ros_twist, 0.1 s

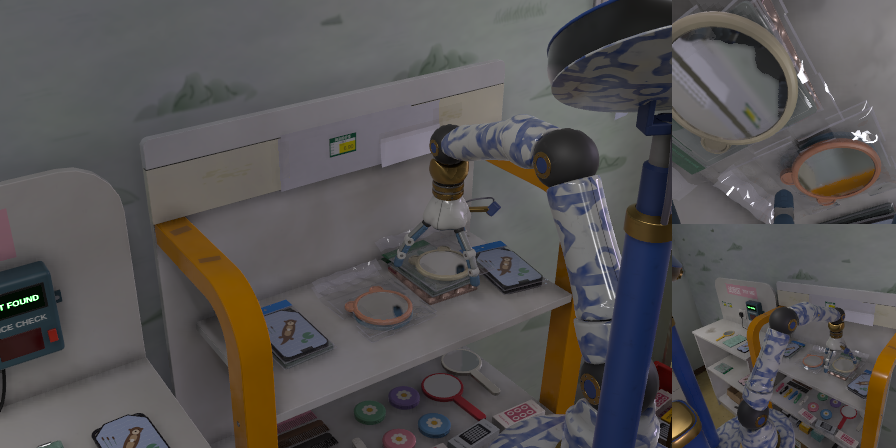R 548 -59 75, 0 -1 -100, -49 87 -1, 142, tips 0 -92 141, 79 46 141, -80 46 141. Base. Camera -607 900 950, 75 -46 -47, -53 -85 -2

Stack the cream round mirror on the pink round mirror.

twist: {linear: {x: 0.006, y: -0.061, z: -0.045}, angular: {x: 0.00, y: 0.00, z: 0.00}}
gripper: {position: 0.142}
thumb: {thumb_x: 0.000, thumb_y: 0.000, thumb_z: 0.000}
index: {index_x: 0.000, index_y: 0.000, index_z: 0.000}
middle: {middle_x: 0.000, middle_y: 0.000, middle_z: 0.000}
cmd_vel: {linear: {x: 0.000, y: 0.000}, angular: {z: 0.00}}
